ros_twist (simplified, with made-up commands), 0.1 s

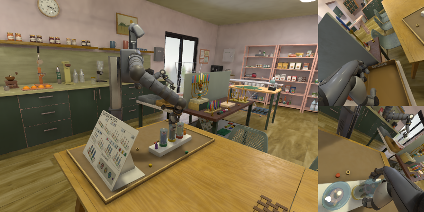R 316 -486 911, 1 0 -100, -3 100 0, 57, tips 15 11 124, 24 83 126, 6 83 125, -10 40 64, -21 39 58. L 460 320 1018, 0 0 -100, -86 51 0, 28, tips 16 -17 107, 16 -77 108, 6 -44 74, -10 -40 66, -21 -39 59. Base. Camera 56 -1550 1361, 14 95 -27, 99 -14 3

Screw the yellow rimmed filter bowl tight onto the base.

right_twist: {linear: {x: -0.002, y: -0.003, z: -0.004}, angular: {x: 0.01, y: 0.05, z: 1.99}}
right_gripper: {position: 0.057}
right_thumb: {thumb_x: 0.000, thumb_y: 0.000, thumb_z: 0.000}
right_index: {index_x: 0.000, index_y: 0.000, index_z: 0.000}
right_middle: {middle_x: 0.000, middle_y: 0.000, middle_z: 0.000}
right_ring: {ring_x: 0.000, ring_y: 0.000, ring_z: 0.000}
right_little: {little_x: 0.000, little_y: 0.000, little_z: 0.000}
left_twist: {linear: {x: 0.000, y: 0.000, z: 0.000}, angular: {x: 0.00, y: 0.00, z: 0.00}}
left_gripper: {position: 0.028}
left_thumb: {thumb_x: 0.000, thumb_y: 0.000, thumb_z: 0.000}
left_index: {index_x: 0.000, index_y: 0.000, index_z: 0.000}
left_middle: {middle_x: 0.000, middle_y: 0.000, middle_z: 0.000}
left_ring: {ring_x: 0.000, ring_y: 0.000, ring_z: 0.000}
left_little: {little_x: 0.000, little_y: 0.000, little_z: 0.000}
cmd_vel: {linear: {x: 0.000, y: 0.000}, angular: {z: 0.00}}
